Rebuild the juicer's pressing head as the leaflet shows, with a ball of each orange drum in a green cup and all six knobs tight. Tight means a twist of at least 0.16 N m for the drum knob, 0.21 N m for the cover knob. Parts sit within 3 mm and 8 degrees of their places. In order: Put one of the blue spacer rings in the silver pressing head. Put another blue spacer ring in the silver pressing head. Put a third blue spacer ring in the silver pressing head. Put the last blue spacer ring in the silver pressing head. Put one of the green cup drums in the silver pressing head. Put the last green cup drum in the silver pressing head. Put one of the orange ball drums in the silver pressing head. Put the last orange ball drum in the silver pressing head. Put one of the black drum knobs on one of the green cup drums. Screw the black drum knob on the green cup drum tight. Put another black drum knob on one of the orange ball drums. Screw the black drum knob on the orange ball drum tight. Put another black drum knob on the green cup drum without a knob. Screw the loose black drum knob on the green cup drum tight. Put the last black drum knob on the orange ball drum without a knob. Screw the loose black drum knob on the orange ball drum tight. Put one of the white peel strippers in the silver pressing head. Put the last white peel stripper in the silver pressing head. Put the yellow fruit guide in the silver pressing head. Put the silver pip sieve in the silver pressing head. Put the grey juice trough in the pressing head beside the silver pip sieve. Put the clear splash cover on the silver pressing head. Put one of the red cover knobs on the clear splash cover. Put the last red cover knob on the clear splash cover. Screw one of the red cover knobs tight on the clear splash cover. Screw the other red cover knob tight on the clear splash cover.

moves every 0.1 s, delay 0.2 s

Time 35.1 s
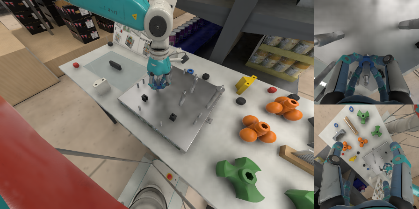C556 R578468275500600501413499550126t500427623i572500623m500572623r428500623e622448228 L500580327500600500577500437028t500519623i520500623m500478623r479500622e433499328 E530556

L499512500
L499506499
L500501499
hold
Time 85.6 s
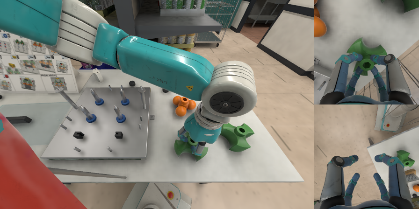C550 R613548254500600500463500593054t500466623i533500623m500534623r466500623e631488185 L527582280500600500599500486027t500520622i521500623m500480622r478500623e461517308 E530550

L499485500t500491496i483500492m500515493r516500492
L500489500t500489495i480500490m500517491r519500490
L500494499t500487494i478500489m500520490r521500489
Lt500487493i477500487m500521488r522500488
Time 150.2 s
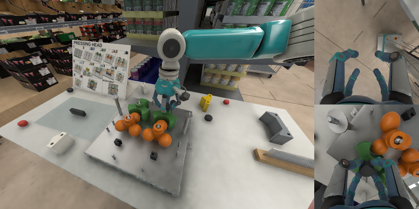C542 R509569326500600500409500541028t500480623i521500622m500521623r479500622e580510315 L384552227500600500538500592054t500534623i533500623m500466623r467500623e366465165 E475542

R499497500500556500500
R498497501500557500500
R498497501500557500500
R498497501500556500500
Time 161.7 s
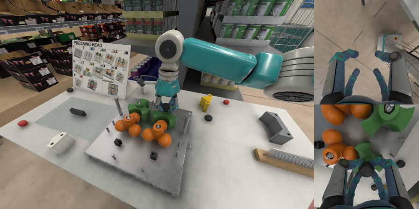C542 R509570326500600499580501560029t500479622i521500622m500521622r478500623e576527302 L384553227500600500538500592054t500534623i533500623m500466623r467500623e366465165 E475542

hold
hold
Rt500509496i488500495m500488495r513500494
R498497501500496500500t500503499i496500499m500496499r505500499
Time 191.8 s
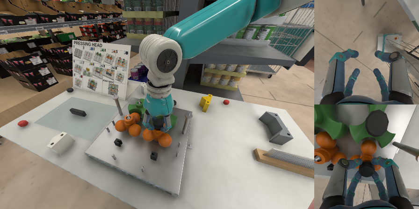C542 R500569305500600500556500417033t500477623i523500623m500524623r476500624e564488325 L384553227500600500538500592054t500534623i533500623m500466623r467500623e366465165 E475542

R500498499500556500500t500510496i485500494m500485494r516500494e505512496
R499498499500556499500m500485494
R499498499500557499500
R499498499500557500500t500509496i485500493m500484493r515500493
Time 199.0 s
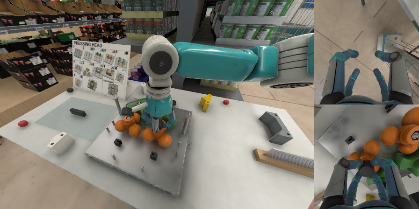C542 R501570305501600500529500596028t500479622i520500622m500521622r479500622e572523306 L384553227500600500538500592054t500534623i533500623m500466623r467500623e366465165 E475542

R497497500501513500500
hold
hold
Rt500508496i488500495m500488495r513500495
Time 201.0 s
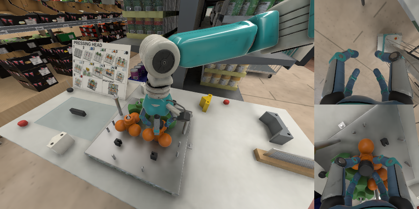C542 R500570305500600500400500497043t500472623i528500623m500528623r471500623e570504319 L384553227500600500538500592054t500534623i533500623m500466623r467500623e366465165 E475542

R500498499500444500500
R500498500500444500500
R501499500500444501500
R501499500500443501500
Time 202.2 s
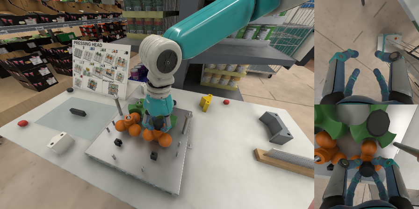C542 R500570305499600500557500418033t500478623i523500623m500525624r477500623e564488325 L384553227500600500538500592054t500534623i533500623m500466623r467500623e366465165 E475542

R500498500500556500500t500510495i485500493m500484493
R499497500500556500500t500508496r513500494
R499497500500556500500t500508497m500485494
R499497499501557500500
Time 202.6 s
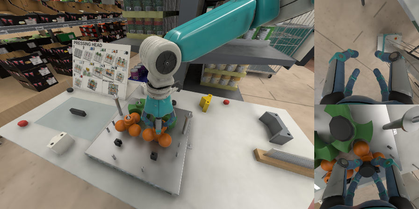C542 R501570305500600500488500401031t500479621i522500622m500523622r478500621e566493324 L384553227500600500538500592054t500534623i533500623m500466623r467500623e366465165 E475542

R499497500501557500500
R498497500500556500500
R498497500500556500500
R498497500500556500500
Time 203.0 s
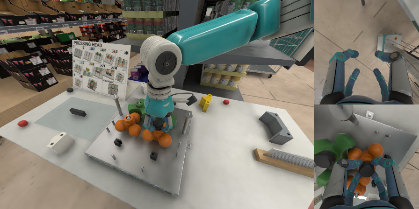C542 R501570305500600500419500442031t500478622i522500622m500522622r478500621e569499321 L384553227500600500538500592054t500534623i533500623m500466623r467500623e366465165 E475542

R498497500500556500500
R498497500500556500500e503514492
R498497500500556500500
R498497500500557500500
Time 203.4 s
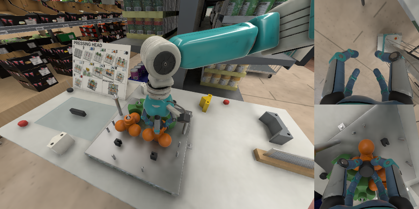C542 R501570305500600500402500520030t500478622i522500622m500522622r478500621e571507317 L384553227500600500538500592054t500534623i533500623m500466623r467500623e366465165 E475542

R498497500500557500500t500509496i486499494m500487495r513499495
R498497500500556500500
R498497500500556500500
R498497500500556500500i487499494m500487494r514499494
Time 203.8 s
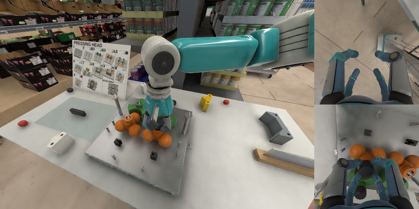C542 R501570305500600500449500586030t500478622i521500622m500522622r478500622e572514313 L384553227500600500538500592054t500534623i533500623m500466623r467500623e366465165 E475542

R498497500500556500500i487499494r514499494
R498497500501556500500i488498494r514498494e497518483
R497496500501552500500i488498494r514498494
R497496500500533500500i488498494r514498494
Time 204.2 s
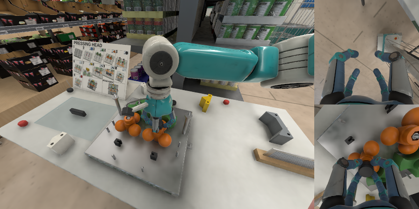C542 R501571305500600499529501596030t500478622i521500622m500522622r477500622e573523305 L384553227500600500538500592054t500534623i533500623m500466623r467500623e366465165 E475542

R498496500500513501500i488498494r514498494
Ri488498494r514498493
Ri488498494r514498493
Rt500506497i491498496m500490496r511498496
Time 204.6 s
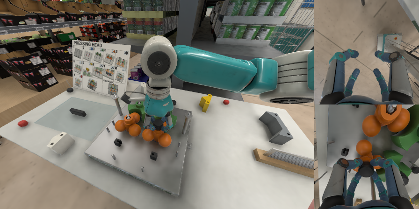C542 R501571305500600500572500570030t500479622i520500621m500522622r477500622e572528300 L384553227500600500538500592054t500534623i533500623m500466623r467500623e366465165 E475542

Rt500502499i497499499m500497499r504499499
R497496500500496500500t500499500i501500500m500501500r499500500
R498497499500477501500t500498500i502500500m500502500r498500500
R498497499500456501500t500497500i503500500m500503500r498500500
R500498499501445500500i503500500
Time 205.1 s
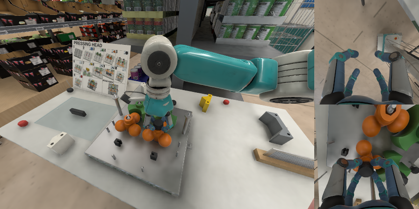C542 R501570305500600500568500573033t500477622i521500622m500524623r475500623e572528301 L384553227500600500538500592054t500534623i533500623m500466623r467500623e366465165 E475542

R501499500500444500500r500500499e501477521
R501499499500444500500
R501498499500444501500t500499500i502500500m500501500
R500498499500444501500m500501500
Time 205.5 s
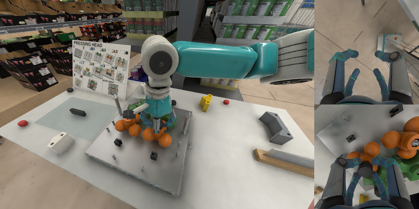C542 R500570305500600500496500600038t500475622i524500622m500526623r473500622e572520308 L384553227500600500538500592054t500534623i533500623m500466623r467500623e366465165 E475542

R501498500500444500500t500499501i502500501m500501500r499500501
R501499500500444500500t500498501i502500501m500502500
R501499500500444500500i502500501r499500501
R500498500500444500500
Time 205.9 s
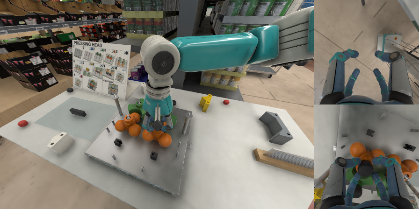C542 R500570305500600500424499565040t500473622i526500622m500527623r473500622e572512314 L384553227500600500538500592054t500534623i533500623m500466623r467500623e366465165 E475542

R500498499500444500500t500499500i502500500r499500500
R501498499500444500500
R501498499500443500500i501500500
R501498500500443501500e494481509
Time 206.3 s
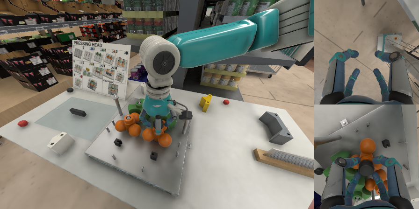C542 R500570305500600500401500488043t500472623i528500623m500528623r472500623e570505319 L384553227500600500538500592054t500534623i533500623m500466623r467500623e366465165 E475542

R501499500500448500500t500504500i497500500m500497500r504500500
R500499500500468500500t500511500i489500500m500490500r511500500
R500498499500492500500t500504499i494500499m500494499r506500499
R500498499500520500500t500501500i501500500m500499500r502500500
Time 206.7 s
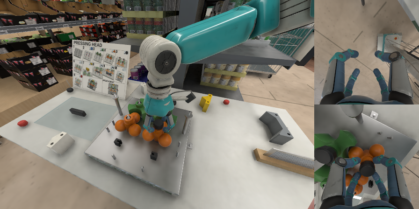C542 R500570305500600500437500422040t500474623i527500623m500527623r473500623e568497322 L384552227500600500538500592054t500534623i533500623m500466623r467500623e366465165 E475542

R500498499500540500500t500503499i496500499m500497499r503500499
R500498499500550500500t500511496i486500495m500487495r513500495
R500498499500551500500t500517493i477500490m500478490r522500490
R499498499500551500500i478500490r520500490
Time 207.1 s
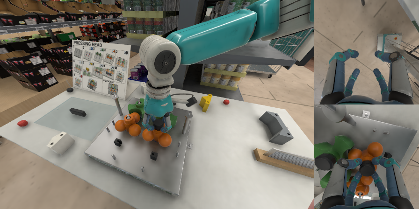C542 R500570305500600500414500449031t500478623i524500623m500522622r479500623e568499321 L384552227500600500538500592054t500534623i533500623m500466623r467500623e366465165 E475542

R499498499500551500500t500516492i478500489m500479490r521500489
R499498499500552500500t500517492i477500488m500479489
R499498499500553500500t500518491i476500487m500478488r523500487e503514491
R498498498499554500500i473500486r522500488
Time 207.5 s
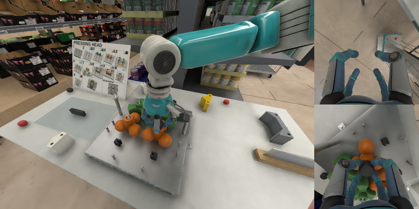C542 R501570305500600500402500520029t500479623i522500623m500521622r480500622e571506318 L384552227500600500538500592054t500534623i533500623m500466623r467500623e366465165 E475542

R496498496500550501500m500480489r518500490
R498498498500532500500
R499498499500513500500i477499487r523499487
hold
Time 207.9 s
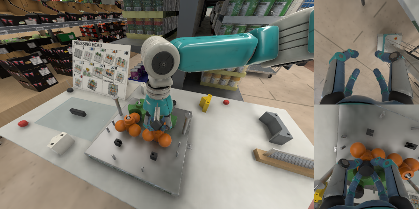C542 R501571305500600500438500578028t500478623i521500622m500520622r479500622e572512314 L384553227500600500538500592054t500534623i533500623m500466623r467500623e366465165 E475542

hold
Rt500514493i483499491m500484492r519499491
R499498500500504501500t500505498i494500498m500494498r507500498
Rt500499500i501500500m500501500r499500500
Rt500498500i502500500m500502500r498500500
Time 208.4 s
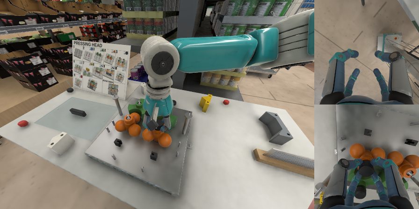C542 R501570305500600500440500580029t500478623i521500622m500520622r479500622e572513313 L384553227500600500538500592054t500534623i533500623m500466623r467500623e366465165 E475542

R499498499t500498500i502500500m500503500r497500500
Rt500497500i503500500m500504500r497500500
Rt500496499i504500500m500505501r495500500
Ri504500500m500505501
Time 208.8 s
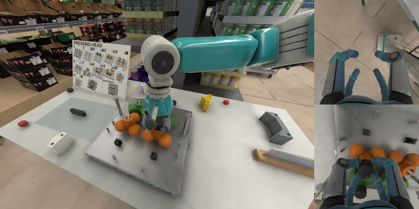C542 R500570305500600500443500582035t500474624i524500623m500523622r476500623e572513313 L384553227500600500538500592054t500534623i533500623m500466623r467500623e366465165 E475542

Rt500499500
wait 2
Rm500501500
R500497500
R500491500
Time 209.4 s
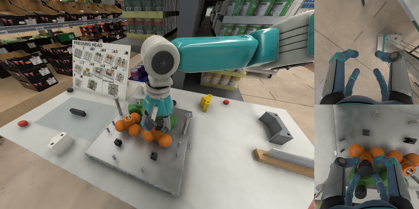C542 R500570305500600500443500582043t500471623i528500623m500528623r471500623e572513313 L384553227500600500538500592054t500534623i533500623m500466623r467500623e366465165 E475542

R501484500500499500500
R502479501500497500500
R503477504500494500500
R508480512500490500500
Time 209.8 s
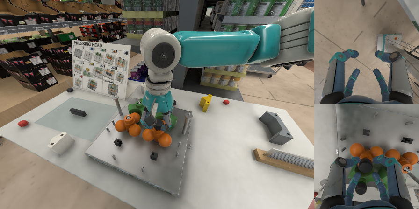C542 R501566305500600500442500582044t500471623i528500623m500528623r471500623e572512314 L384553227500600500538500592054t500534623i533500623m500466623r467500623e366465165 E475542

R513486520500485500500
R519491530500480500500
R524496538500476500500t500498500i503500500m500502500r498500500
R527499543500474500500
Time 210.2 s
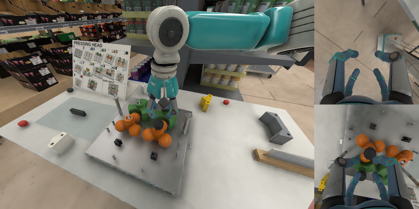C542 R504559312500600500429500570044t500471623i528500623m500528623r471500623e576506317 L384553227500600500538500592054t500534623i533500623m500466623r467500623e366465165 E475542

R527502545500472500500
R522506540501475500500
R517510533501479500500
R512517532500478500500
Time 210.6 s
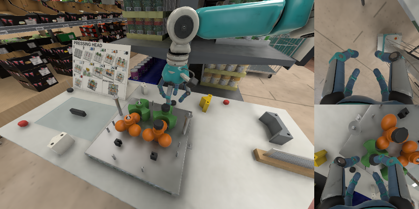C542 R515560330500600500407500538047t500470623i531500623m500530623r470500623e585498319 L384553227500600500538500592054t500534623i533500623m500466623r467500623e366465165 E475542

R510524536500475500500t500497500i503500500m500503500r497500500
R508532540501472501500
R506536543501469501500m500503500
R505536539501470500500
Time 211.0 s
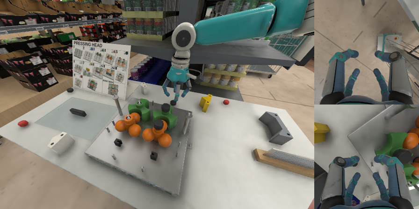C542 R521569345500600500400500505050t500468623i532500623m500532623r468500623e586497320 L384553227500600500538500592054t500534623i533500623m500466623r467500623e366465165 E475542

R504532533501474500500
R503525522501481500500
R502516511501488500500
R501507504501494500500
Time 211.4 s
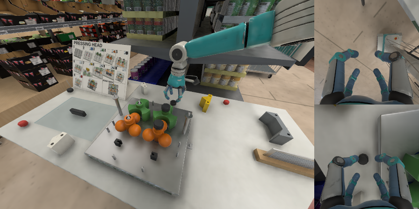C542 R523584361500600500406500465054t500467623i534500623m500534623r467500623e576502319 L384553227500600500538500592054t500534623i533500623m500466623r467500623e366465165 E475542

hold
hold
hold
R500502499
R499507498
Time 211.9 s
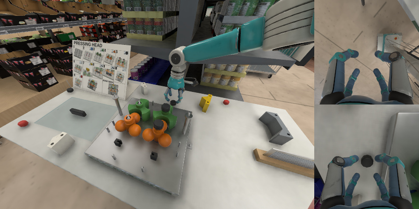C542 R523588363500600500409500458054t500467623i534500623m500534623r467500623e572504319 L384553227500600500538500592054t500534623i533500623m500466623r467500623e366465165 E475542

R499512498
R500515499
R500513500
R500508499
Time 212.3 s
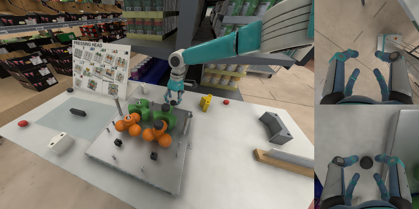C542 R523591363500600500409500458054t500467623i534500623m500534623r467500623e570506318 L384553227500600500538500592054t500534623i533500623m500466623r467500623e366465165 E475542

R500503499
hold
hold
Rt500505500i496500500m500496500r504500500
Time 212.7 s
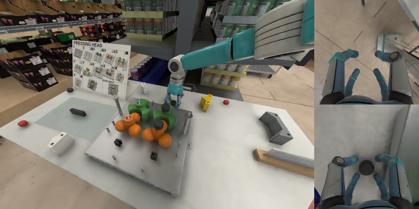C542 R523596363500600500409500458054t500467623i534500623m500534623r467500623e568509316 L384553227500600500538500592054t500534623i533500623m500466623r467500623e366465165 E475542

Rt500513500i488500500m500488500r512500500
Rt500513500r512500500
Rt500506500i488500500m500488500r512500500
Rt500505500i495500500m500495500r505500500
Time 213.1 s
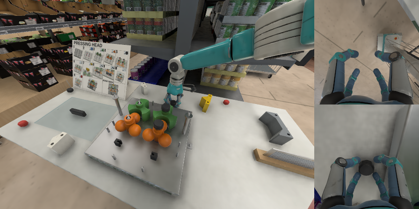C542 R523596363500600500409500458039t500475624i528500623m500528623r473500623e567509316 L384553227500600500538500592054t500534623i533500623m500466623r467500623e366465165 E475542

Rt500503499i499500499m500498499r502500499
Rt500510496i489500495m500488495r511500495
Rt500516492i479500490m500478489r521500489
R500497499t500519490i474500486m500472485r526500485
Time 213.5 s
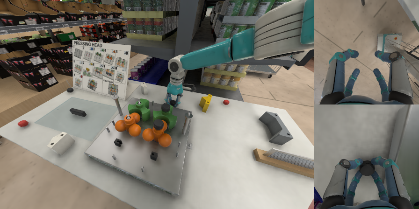C542 R523596363500600500409500458032t500479624i523500623m500524624r477500624e568509317 L384553227500600500538500592054t500534623i533500623m500466623r467500623e366465165 E475542

R500493499
R501488500i476500487m500474486r525500487
R501485500r524500487
R501486500
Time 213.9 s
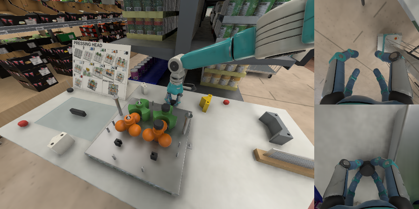C542 R523594363500600500409500458029t500480623i521500623m500522623r479500622e568508317 L384553227500600500538500592054t500534623i533500623m500466623r467500623e366465165 E475542

R500490499
R500495499
hold
hold
